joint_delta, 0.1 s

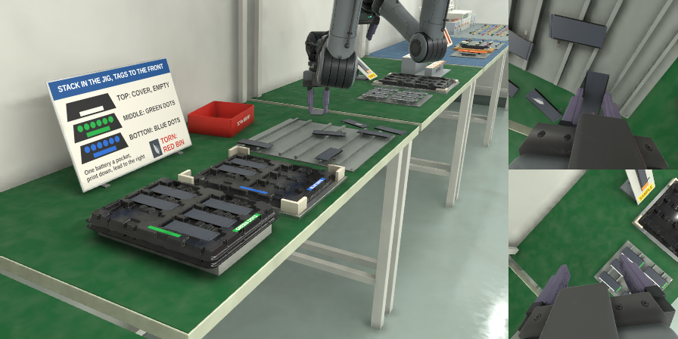R joints -2 0 28 124 2 -94 -2, 427 -459 227, 41 -23 -88, -46 -89 2, 94. L joints 0 9 -54 104 28 -105 143, 275 25 54, -9 8 -99, 89 45 -4, 37. Torso joints 549. Base. Camera -656 1433 481, 61 -71 -36, -76 -65 1

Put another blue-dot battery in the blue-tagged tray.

R499500500500500501501500 L459557528564466462427490 B500500500
